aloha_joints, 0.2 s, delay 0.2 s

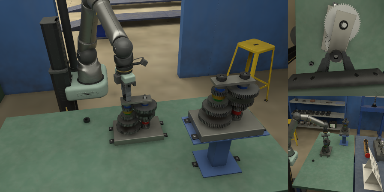R joints 60 21 -11 96 4 63 -90, 225 -473 216, 0 0 -100, 31 -95 0, 32. Torso joints 476. Base. Camera 170 -1362 797, 12 83 -55, 99 -16 -2
[1.052, 0.366, -0.188, 1.680, 0.078, 1.102, -1.574, 0.29, 0.476, 0.000, 0.000, 0.000]

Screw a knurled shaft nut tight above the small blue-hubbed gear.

[0.932, 0.377, -0.342, 1.682, 0.141, 1.105, -0.789, 0.24, 0.476, 0.000, 0.000, 0.000]
